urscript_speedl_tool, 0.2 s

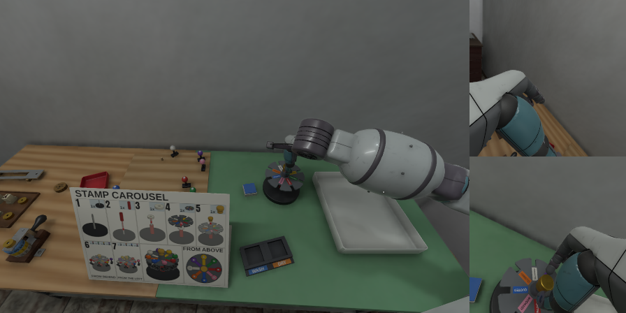R 196 525 479, 1 100 0, 22 0 98, 20, tips 21 30 153, 22 87 155, 9 54 92. L -590 119 233, 42 64 65, 86 -5 -51, 83, tips 21 14 152, 22 -126 154, 8 -54 93. Base. Head -13 45. Camera 678, 0 71 71, 100 0 0

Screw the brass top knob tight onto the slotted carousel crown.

speedl(in_tool([-0.002, 0.003, 0.001, -0.01, -0.02, -1.32]), a=5) # right
rq_move(212) # right
set_thumb([0.000, 0.000, 0.000]) # right
set_index([0.000, 0.000, 0.000]) # right
set_middle([0.000, 0.000, 0.000]) # right
speedl(in_tool([0.000, 0.000, 0.000, 0.00, 0.00, 0.00]), a=5) # left
rq_move(76) # left
set_thumb([0.000, 0.000, 0.000]) # left
set_index([0.000, 0.000, 0.000]) # left
set_middle([0.000, 0.000, 0.000]) # left
set_base([0.000, 0.000, 0.00])
set_head([0.00, 0.00])
